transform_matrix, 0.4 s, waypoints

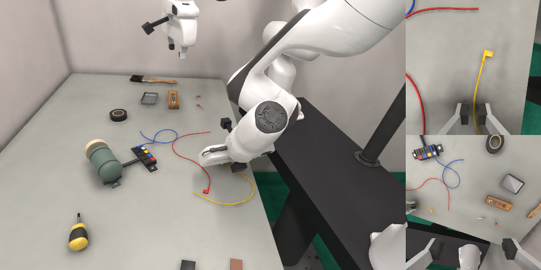R 520 -282 260, 2 3 -100, 24 -97 -3, 80. L 402 4 20, 5 -49 -87, -100 -10 0, 12. Camera 633 508 514, -22 -77 -60, -97 22 8
right matrix: 0.972 0.236 0.022 0.520 0.235 -0.971 0.034 -0.282 0.029 -0.028 -0.999 0.260; gripper: 0.080
left matrix: 0.082 -0.995 0.051 0.402 -0.865 -0.096 -0.493 0.004 0.496 -0.004 -0.869 0.020; gripper: 0.012

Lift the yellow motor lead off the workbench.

right matrix: 0.972 0.236 0.021 0.520 0.235 -0.971 0.034 -0.283 0.029 -0.028 -0.999 0.260
left matrix: 0.084 -0.995 0.052 0.402 -0.864 -0.099 -0.493 0.004 0.496 -0.003 -0.868 0.014; gripper: 0.000
